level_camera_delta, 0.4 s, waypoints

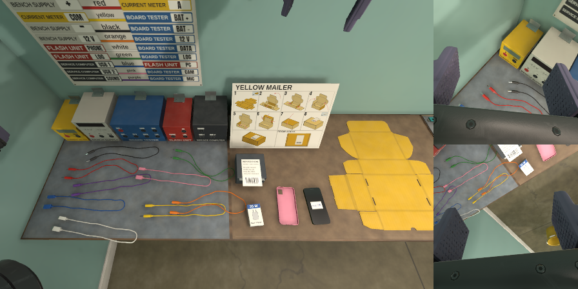R 172 180 355, 0 100 0, 90 0 -43, 94. L -601 426 243, -48 40 78, 85 0 52, 94. Base. Camera 823, 0 88 48, 100 0 0

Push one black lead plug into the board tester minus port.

R500500500 L500510495495500497500 B500500500
